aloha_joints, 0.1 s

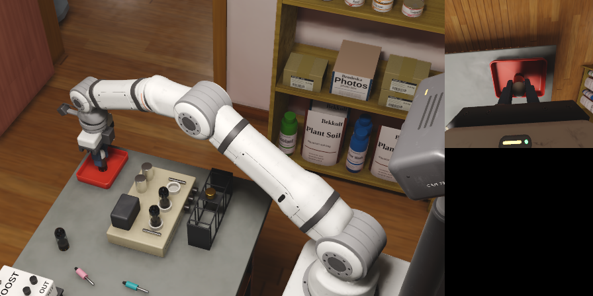R joints 11 59 58 0 63 -17, 756 -135 888, 0 0 -100, 11 -99 0, 24. Torso joints 507. Base. Camera -14 794 2162, 28 -62 -73, -91 -41 0
[0.193, 1.037, 1.013, 0.003, 1.092, -0.300, 0.22, 0.507, 0.000, 0.000, 0.000]

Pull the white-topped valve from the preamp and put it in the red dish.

[0.193, 1.037, 1.016, 0.004, 1.089, -0.300, 0.40, 0.507, 0.000, 0.000, 0.000]
